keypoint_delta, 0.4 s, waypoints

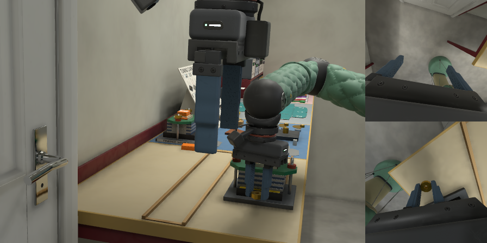R 180 348 987, 0 100 0, -82 0 58, 27. L 43 102 488, 0 100 0, 28 0 96, 110. Base. Camera 422, 1 19 98, 100 -4 0

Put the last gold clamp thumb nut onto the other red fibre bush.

R527454540482499527517499471 L500500501501499499501499499 B500500500
